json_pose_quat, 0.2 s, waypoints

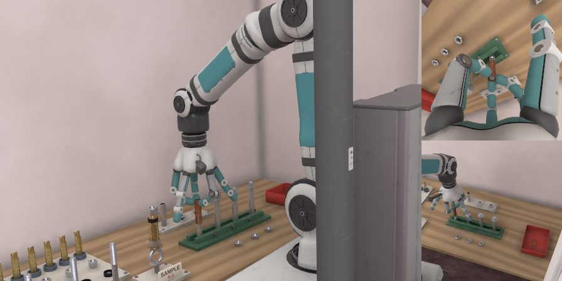R 438 -59 919, 0 0 -100, 100 -7 0, 11, tips 0 -14 132, 95 -31 142, 8 11 133, -8 11 132, -95 -31 143. Camera -417 850 1337, 65 -73 -20, -76 -65 -5
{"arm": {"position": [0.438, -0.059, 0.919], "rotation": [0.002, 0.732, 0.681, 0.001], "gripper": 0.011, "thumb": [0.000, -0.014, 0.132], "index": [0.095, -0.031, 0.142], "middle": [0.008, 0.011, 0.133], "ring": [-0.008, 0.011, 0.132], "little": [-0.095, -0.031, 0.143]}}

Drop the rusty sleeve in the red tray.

{"arm": {"position": [0.439, -0.058, 0.944], "gripper": 0.000, "thumb": [0.000, -0.009, 0.129], "index": [0.092, -0.030, 0.144], "middle": [0.006, 0.008, 0.129], "ring": [-0.005, 0.007, 0.129], "little": [-0.099, -0.032, 0.140]}}
